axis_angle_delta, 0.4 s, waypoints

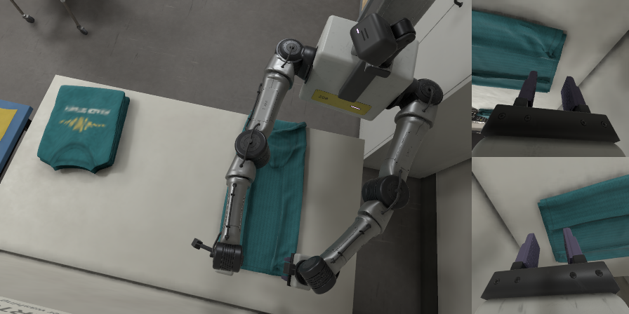R 741 -212 126, 0 0 -100, -99 -12 0, 44. L 708 -11 130, 3 -24 -97, 99 12 0, 44. Base. Camera 755 -215 1138, -33 -8 -94, -33 94 3

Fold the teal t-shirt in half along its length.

right position: 0.0 -0.1 -5.5; rotation: 0.56 0.78 0.28 0.1
left position: -0.1 -0.1 -5.5; rotation: 0.22 0.76 0.61 0.1
base: 0.0 0.0 0.0
